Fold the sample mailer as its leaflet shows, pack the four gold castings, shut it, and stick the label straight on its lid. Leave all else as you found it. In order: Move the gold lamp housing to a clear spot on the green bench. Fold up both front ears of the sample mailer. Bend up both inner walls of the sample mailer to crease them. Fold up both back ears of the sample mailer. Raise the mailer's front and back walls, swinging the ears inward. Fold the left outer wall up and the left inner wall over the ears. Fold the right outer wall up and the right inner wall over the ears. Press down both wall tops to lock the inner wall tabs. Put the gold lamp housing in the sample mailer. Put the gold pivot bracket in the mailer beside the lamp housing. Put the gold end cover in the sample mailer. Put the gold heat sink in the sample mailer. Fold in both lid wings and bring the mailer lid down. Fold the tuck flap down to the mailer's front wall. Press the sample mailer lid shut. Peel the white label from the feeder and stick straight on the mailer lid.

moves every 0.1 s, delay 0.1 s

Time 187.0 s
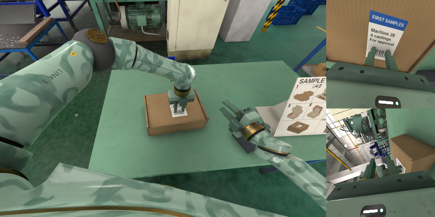C554 R567608332464517592503598483030e621590219 L521633342501600495598500517027e462543322 E511554

L502496484
L502502482e503495500
L501507490e504500499
L501508497
hold
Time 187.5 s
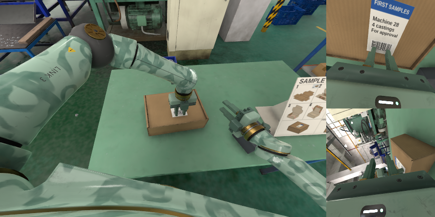C554 R567608332464517592503598483030e621590219 L522633336501600495598500517027e462541322 E511554

hold
L500504500
hold
L499493500
L498473500
L495461500
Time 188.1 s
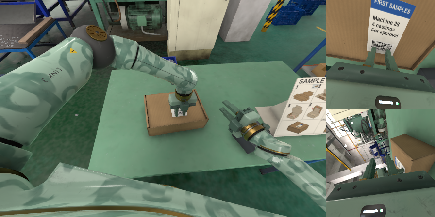C554 R567608332464517592503598483030e621591219 L522633336501600495598500517027e462540322 E511554

L488465498
L478475497e479477502
L468482498e470478501
L459486497e462483501
L451487496500501501500e454483498
